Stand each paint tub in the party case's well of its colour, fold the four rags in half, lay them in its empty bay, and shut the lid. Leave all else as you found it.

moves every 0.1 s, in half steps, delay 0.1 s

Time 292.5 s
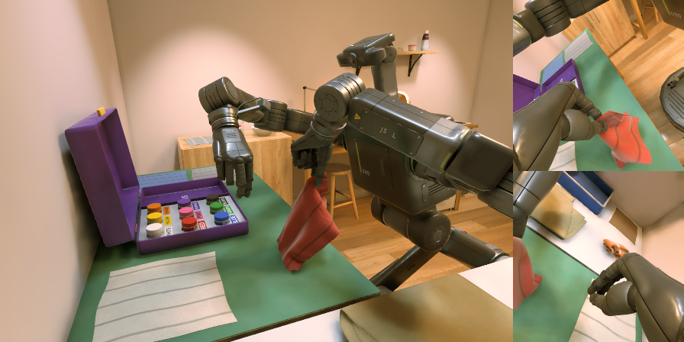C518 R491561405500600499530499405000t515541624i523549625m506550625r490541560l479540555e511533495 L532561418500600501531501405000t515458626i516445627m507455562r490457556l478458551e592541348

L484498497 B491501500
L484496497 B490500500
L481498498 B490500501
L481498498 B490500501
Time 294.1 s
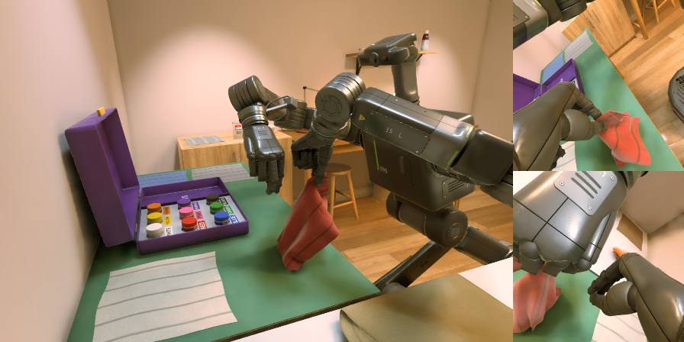C518 R507561409500600499530499405000t515541624i523549625m506550625r490541560l479540555e527533500 L532561418500600501531501405000t515458626i516445627m507455562r490457556l478458551e598541357

L490496500 B495500500
L493498499 B496500501
L496496502 B497500500
L499496502
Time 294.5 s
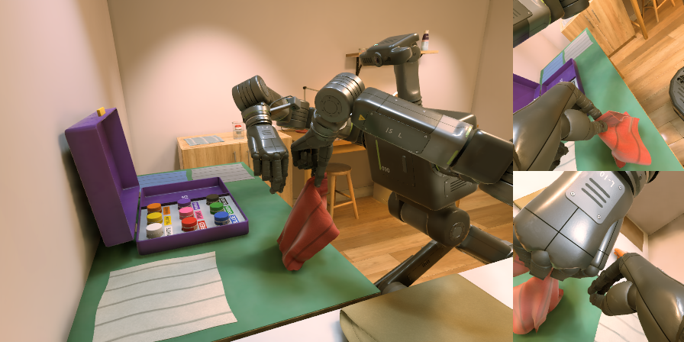C518 R509561409500600499530499405000t515541624i523549625m506550625r490541560l479540555e529533500 L532561418500600501531501405000t515458626i516445627m507455562r490457556l478458551e599541358

B499500500
L499498502
B499500500
L499498502 B498500500
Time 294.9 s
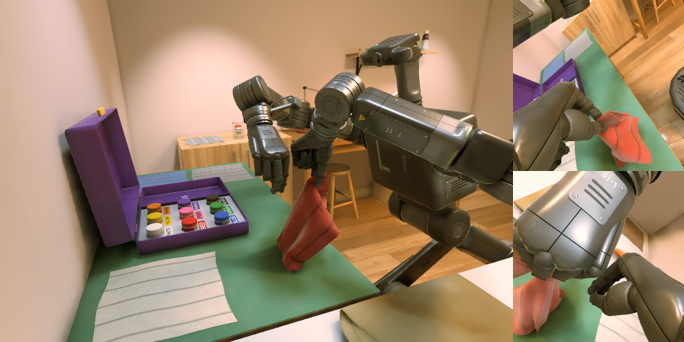C518 R509561410500600499530499405000t515541624i523549625m506550625r490541560l479540555e529533500 L532561418500600501531501405000t515458626i516445627m507455562r490457556l478458551e599541358

L497498503
L496496502 B497500500
L494498501 B496501500
L494498501 B496501500
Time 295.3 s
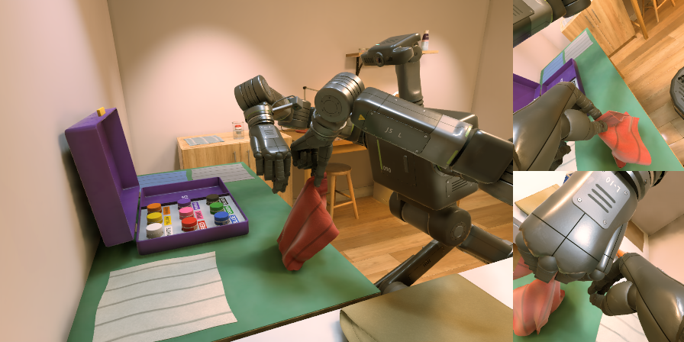C518 R510561410500600499530499405000t515541624i523549625m506550625r490541560l479540555e530533501 L532561418500600501531501405000t515458626i516445627m507455562r490457556l478458551e599541359

L496496499 B496500500
L491498498 B496500500
L492498501 B495500500
L492498501 B495500500
